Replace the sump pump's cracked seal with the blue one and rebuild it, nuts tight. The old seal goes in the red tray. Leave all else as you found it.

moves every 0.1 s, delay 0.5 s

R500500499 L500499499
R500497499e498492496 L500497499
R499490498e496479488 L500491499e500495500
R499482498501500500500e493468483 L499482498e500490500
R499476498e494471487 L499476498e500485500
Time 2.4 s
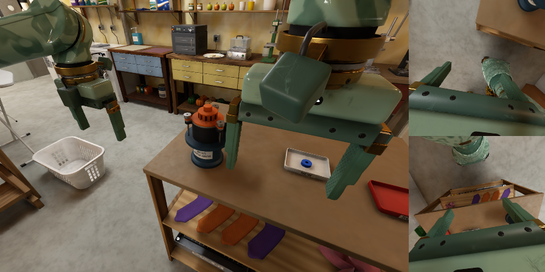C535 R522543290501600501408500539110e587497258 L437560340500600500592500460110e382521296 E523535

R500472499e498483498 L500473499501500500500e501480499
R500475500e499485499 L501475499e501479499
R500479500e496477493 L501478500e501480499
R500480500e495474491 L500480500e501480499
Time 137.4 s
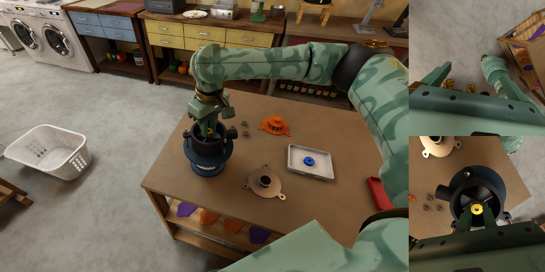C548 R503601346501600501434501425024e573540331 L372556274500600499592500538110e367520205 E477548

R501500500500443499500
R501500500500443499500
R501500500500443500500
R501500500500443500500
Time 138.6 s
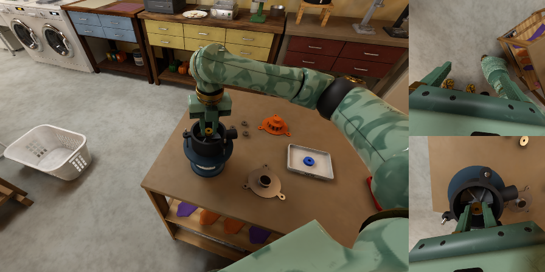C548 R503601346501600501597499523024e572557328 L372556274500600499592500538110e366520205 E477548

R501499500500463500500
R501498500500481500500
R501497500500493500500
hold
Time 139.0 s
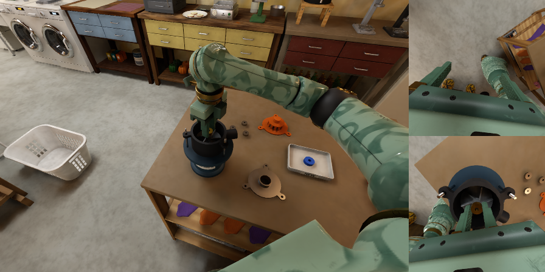C548 R503601346501600501548499587024e570562327 L372556274500600499592500538110e366520205 E477548

hold
R500499499
hold
hold
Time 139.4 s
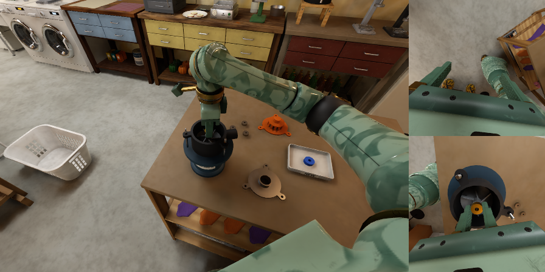C548 R503601346501600500495500600024e569566326 L372556274500600500592500538110e367520205 E477548

hold
R500496500
R500491500
R501481500500501500500
R501473499500504500500
R503471499500514500500
R506475500500525500500e506475505
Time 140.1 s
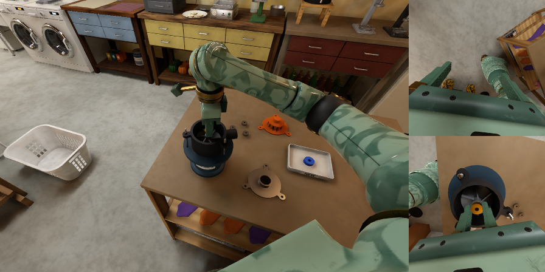C548 R503600345501600501493499600024e569566326 L372556274500600499592500538110e366520205 E477548

R512483502499538500500e512478502
R519490503500548500500e520480499
R527496504500553500500
R533500505500555500500
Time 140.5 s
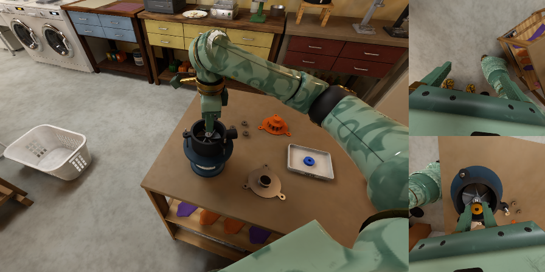C548 R503593346501600501496499600024e570559328 L372556274500600499592500538110e366520205 E477548

R539504507500555500500
R544507508500555500500
R548511509500555500500
R549515509500555500500
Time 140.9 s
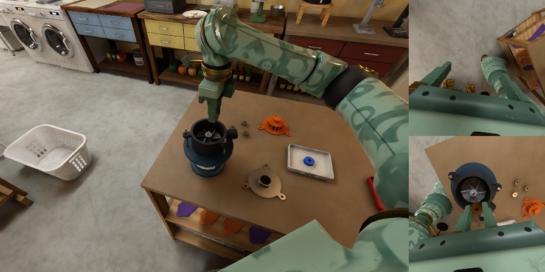C548 R508585346501600501546499589024e575549329 L372556274500600499592500538110e367520205 E477548

R550520509500554500500
R549524509500554500500
R548530508500554500500
R545536508500555500500
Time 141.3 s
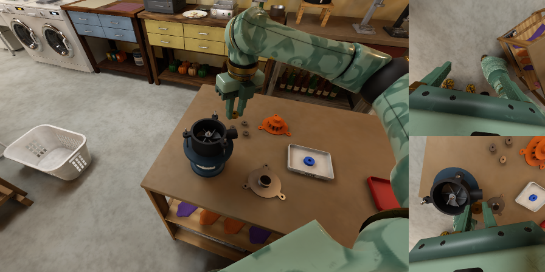C548 R524587349501600501596499527024e590544324 L372555274501600500592500538110e366520205 E477548

R540542508500554499500
R535547507500554499500
R528552506501552500500
R521555504501549500500
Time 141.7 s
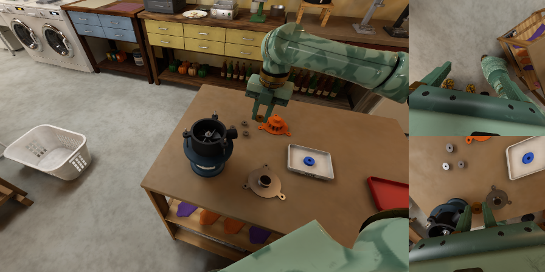C548 R545595353500600500586500449024e606544314 L372555274501600500592500538110e366520205 E477548

R513552502501541500500
R507546501501531500500
R502534501501519500500
R499522500500508500500
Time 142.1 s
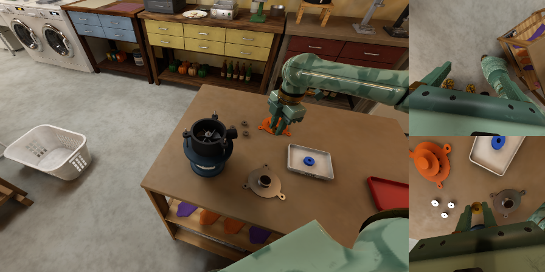C548 R562613356501600500522499403024e613546306 L372555274500600500592500538110e366520205 E477548

R499511500500502500500
R499505500
R500502500
hold
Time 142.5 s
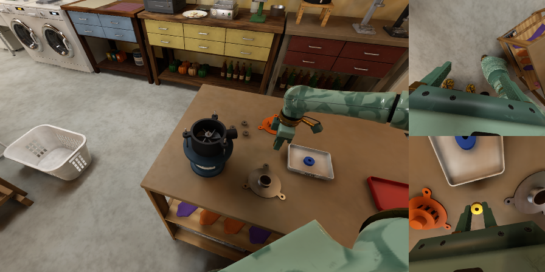C548 R569635357502600500462501407024e612552306 L372555274500600500592500538110e366520205 E477548

hold
R500502500500500500510
hold
R499501500
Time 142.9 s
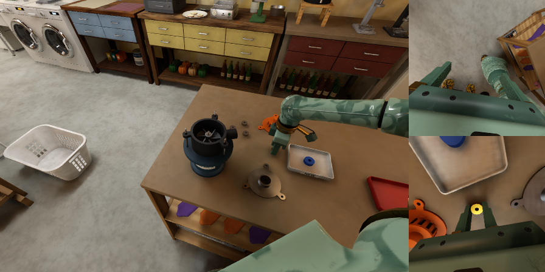C548 R569641358502600500455501411024e610554307 L372555274500600500592500538110e366520205 E477548

hold
R499497499
R500495499
R500487500500499500500
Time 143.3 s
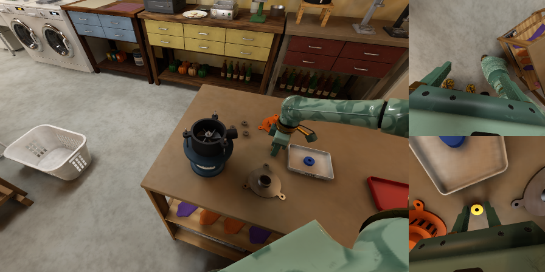C548 R569642357501600500455501411034e610554307 L372556274500600499592500538110e366520205 E477548

R499477500500498500500
R496466499500495500504
R492456497500491500500
R484451496500487500500
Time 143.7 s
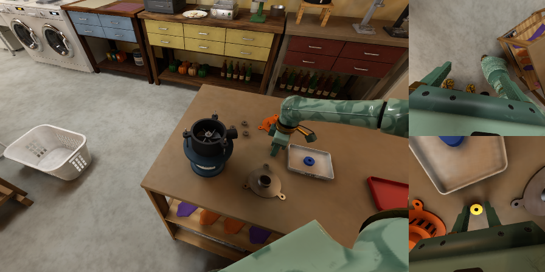C548 R569642357501600500455501411034e610554307 L372555274500600499592500538110e366520205 E477548

R476450495499485500500
R468453493499485500500
R462456492499485500500
R458460492499485500500e481491520
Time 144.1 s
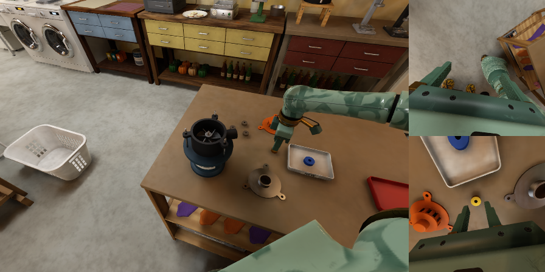C548 R568630357501600501460501408038e612551306 L372555274500600499592500538110e366520205 E477548

R454463491499485500500
R452467490500485500500
R450470490500485500500
R448473490499485500500
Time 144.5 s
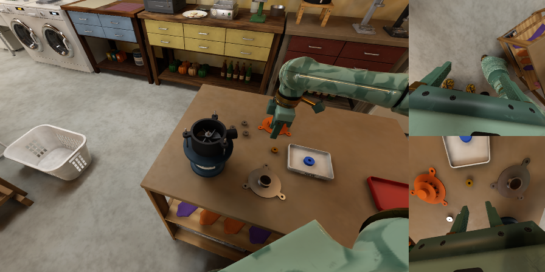C548 R557610355501600501480501402038e612546307 L372555274500600499592500538110e366520205 E477548

R447477490499484500500
R448483490500482500500
R451489491500481500500
R459496492500482500500
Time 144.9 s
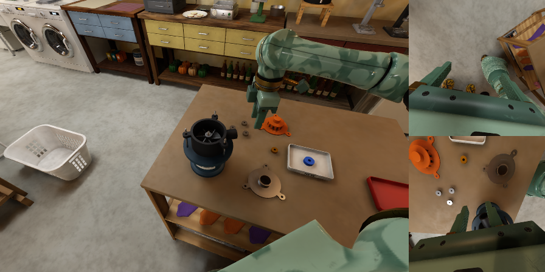C548 R537595352501600501502501400038e603543316 L372556274500600499592500538110e366520205 E477548

R469503494500483500500
R481506496500486501500
R491506498500491501500
R498504499500496500500
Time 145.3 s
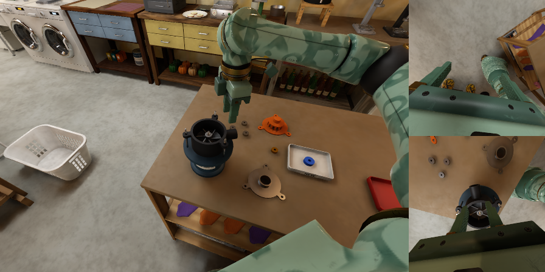C548 R515586348502600501527500404038e586540326 L372556274500600499592500538110e366520205 E477548

R500502500
hold
R500500500500500501500
hold
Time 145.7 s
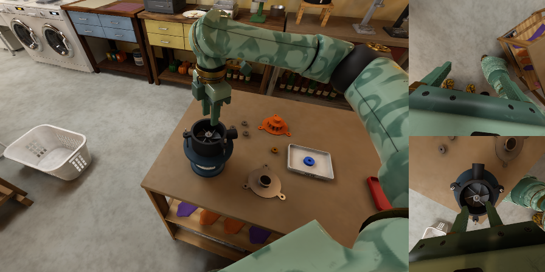C548 R503587346501600500548500412038e573541331 L372556274500600499592500538110e367520205 E477548

hold
R500503499
R500508499
R500515499
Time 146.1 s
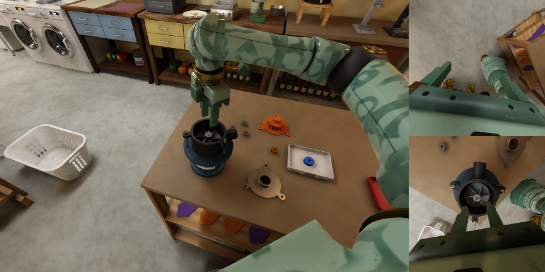C548 R503588346502600500549500413038e573542331 L372556274500600499592500538110e366520205 E477548

R500521500
R499524500
R500525500
R500522499
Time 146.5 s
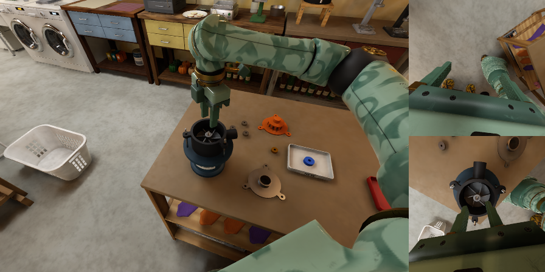C548 R503589346501600500550500413038e573542331 L372556274500600499592500538110e366520205 E477548

R500518500
R500512500
R501506500
hold
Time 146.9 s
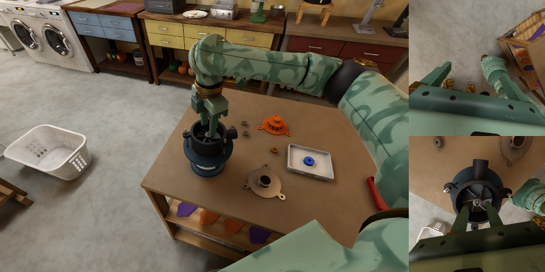C548 R502598346501600500550500413038e573548330 L372556274500600499592500538110e366520205 E477548

R500500499
R500500499500500500462
hold
hold
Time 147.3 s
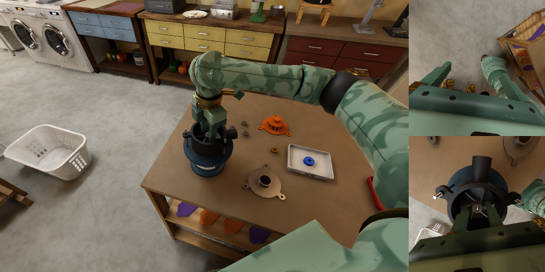C548 R502605346501600500550500413038e573553329 L372556274500600499592500538110e366520205 E477548

hold
hold
hold
R500496500
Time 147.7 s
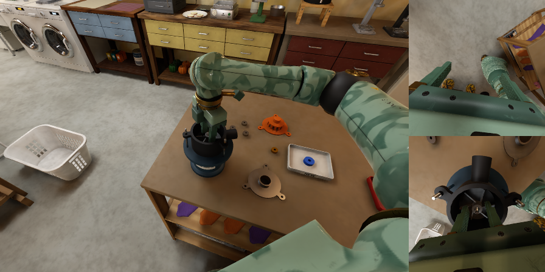C548 R502606346501600500550500413022e573553329 L372556274500600499592500538110e366520205 E477548

R500491500
R500482499
R501473499
R501464499
R502460499
R506463498
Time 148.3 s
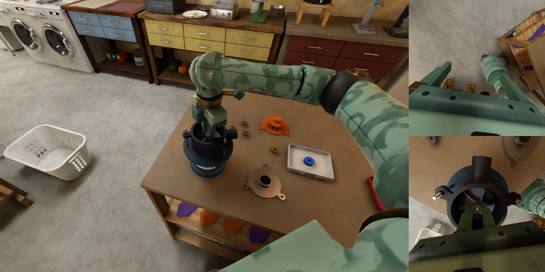C548 R502605346501600500550500413021e573553329 L372556274500600499592500538110e366520205 E477548

R514471497
R527482494e525492493
R539493490
R549502488
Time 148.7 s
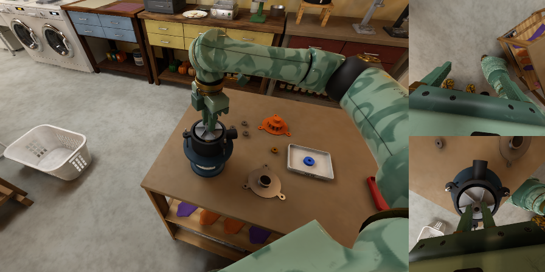C548 R503592345501600501550500413021e573546330 L372556274500600499592500538110e366520205 E477548

R554508486
R557512484
R557515483
R556517483
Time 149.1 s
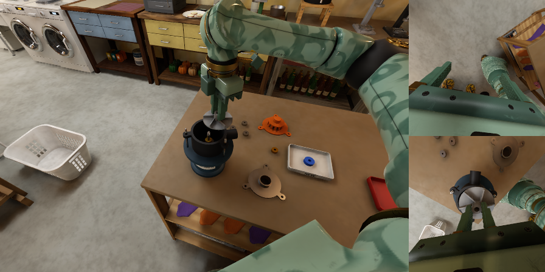C548 R511582344501600501549500413021e579538329 L372556274501600499592500538110e367520205 E477548

R555519482
R554520481
R553521481
R552523480501500500500
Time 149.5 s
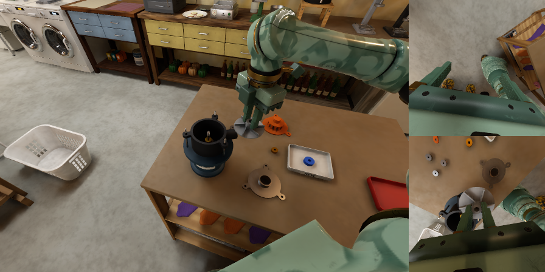C548 R533585338500600501550500413021e600540319 L372556274501600499592500538110e366520205 E477548

R550525479
R548528478
R546531478
R543534478e508490461
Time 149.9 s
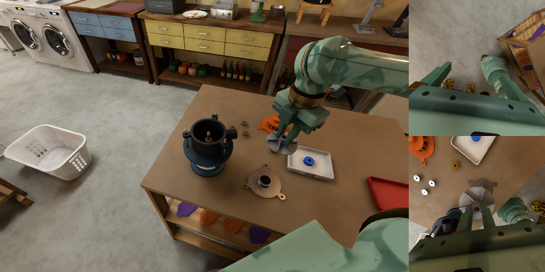C548 R557594330501600500550500413021e619539299 L372556274501600500592500538110e366520205 E477548

R540537479
R534542482
R528546485
R519544490
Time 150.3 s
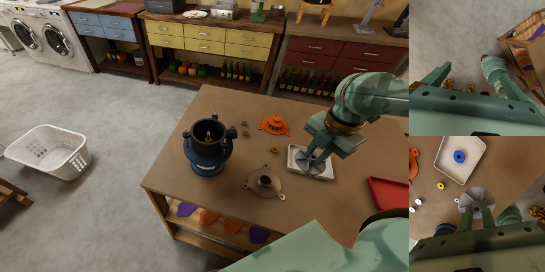C548 R578605321501600501550500413021e629532276 L372556274501600500592500538110e366520205 E477548

R511539494501501499500e499510513
R504528497e499510512
R501518499e499508509
R500510500
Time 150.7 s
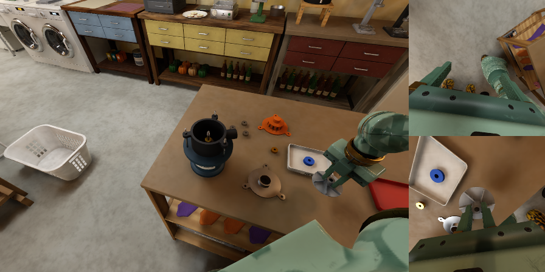C548 R594622312501600500550500413021e632529264 L372556274500600500592500538110e366520205 E477548

R500504501
R500503500
hold
hold
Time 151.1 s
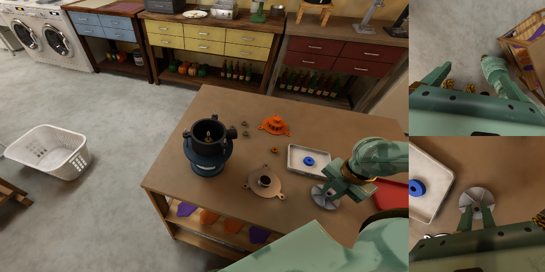C548 R598637310501600501550500413021e631532268 L372556274500600500592500538110e366520205 E477548

R500503500500500501515
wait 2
R500501501500500500500
R500499501
R500496501
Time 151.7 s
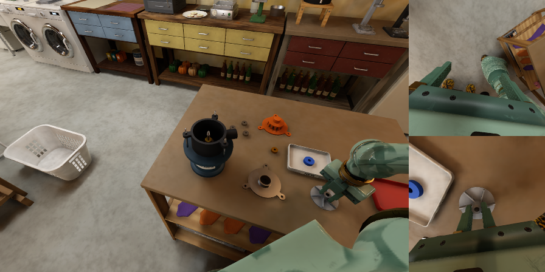C548 R598639310502600501550500413021e631533270 L372556274500600500592500538110e366520205 E477548

R499488500
R499478500500501500500
R495471502500502500500
R488466506500503500500
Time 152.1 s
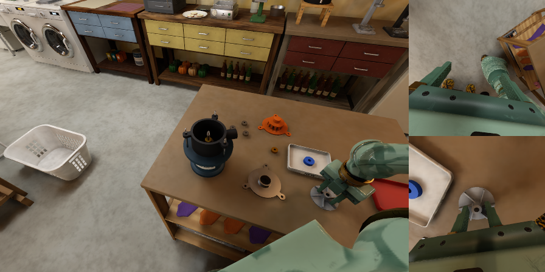C548 R598639310501600500550500413036e631533270 L372556274500600500592500538110e366520205 E477548

R479464511500504500500
R469463517500504500500e499504510
R461464521500504500500
R456466523499504500500
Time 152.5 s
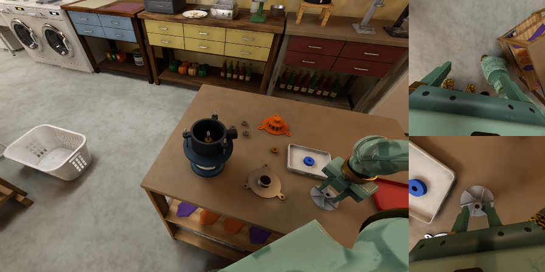C548 R598634310501600501549500413036e632531267 L372556274500600499592500538110e366520205 E477548

R452469523499504500500
R449471523500503501500
R448473522500503501500
R448474521500503500500
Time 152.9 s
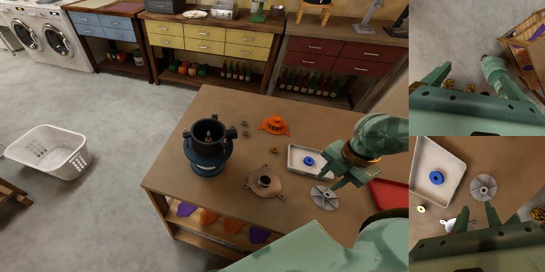C548 R592621313501600501545500411036e631530266 L372556274500600499592500538110e366520205 E477548

R447475520500503500500
R446476519500503500500e462507551
R445477517500503500500
R445478516500504500500
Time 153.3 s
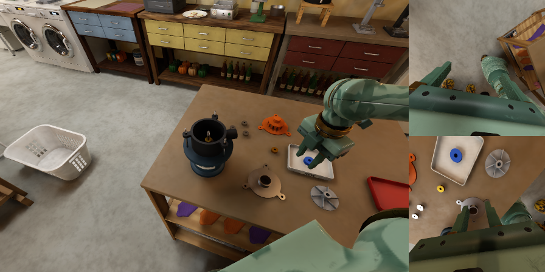C548 R570606324501600501539500408036e627535283 L372555274500600499592500538110e366520205 E477548

R444481515500504500500
R443482515500504501500
R445485514500504501500
R449490512500505501500
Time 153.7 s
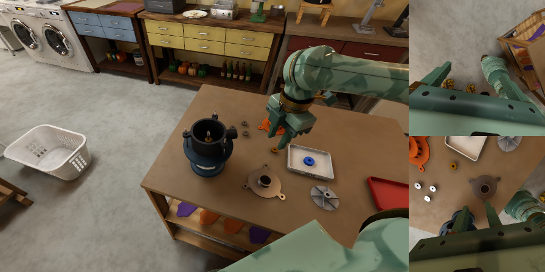C548 R547596333501600501535500406036e614541305 L372556274500600499592500538110e366520205 E477548

R457497510501505501500
R469505507501505500500
R481508505501504500500
R491508502500503501500
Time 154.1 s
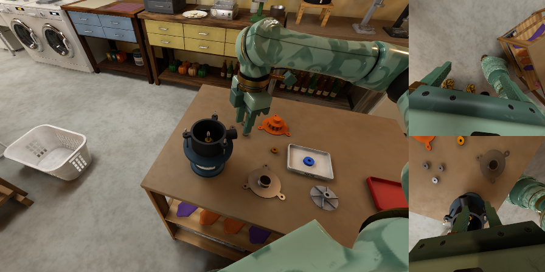C548 R526588340502600501530500405036e593540323 L372556274500600499592500538110e366520205 E477548

R498505501
R500502500
hold
hold
